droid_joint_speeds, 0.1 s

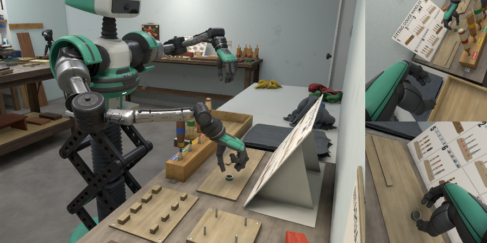R joints 66 38 -65 76 72 -53 -9, 618 -142 55, 0 0 -100, 76 65 0, 34, tips 15 22 125, 24 71 126, 6 71 126, -10 41 66, -21 39 59. L joints 78 87 -58 120 99 -67 -2, 436 287 260, 0 -1 -100, -82 58 -1, 36, tips 15 -21 124, 24 -72 125, 6 -72 125, -9 -40 66, -21 -39 59. Torso joints 275. Base. Camera 901 -1038 524, -43 84 -32, 89 45 0

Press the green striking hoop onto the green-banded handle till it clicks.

[0.00, 0.00, 0.00, 0.01, 0.00, 0.00, 0.01, 0.65, 0.000, 0.000, 0.000, 0.000, 0.000, 0.000, 0.000, 0.000, 0.000, 0.000, 0.000, 0.000, 0.000, 0.000, 0.000, -0.09, 0.20, -0.04, -0.11, 0.17, 0.11, -0.34, 0.63, 0.000, 0.000, 0.000, 0.000, 0.000, 0.000, 0.000, 0.000, 0.000, 0.000, 0.000, 0.000, 0.000, 0.000, 0.000, 0.000, 0.000, 0.000, 0.00]
